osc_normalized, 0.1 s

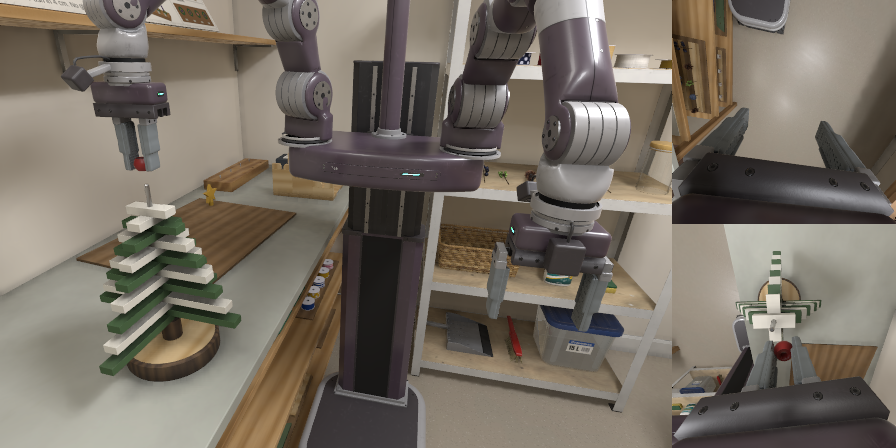R 414 -362 367, 0 0 -100, 12 -99 0, 24. L 499 246 239, 0 0 -100, 0 100 0, 94. Base. Camera 957 77 531, -90 -19 -39, -21 98 2

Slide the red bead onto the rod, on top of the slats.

[0.043, 0.036, -0.018, 0.000, 0.000, 0.000, 1.00, 0.000, 0.000, 0.000, 0.000, 0.000, 0.000, -1.00, 0.000, 0.000, 0.000]
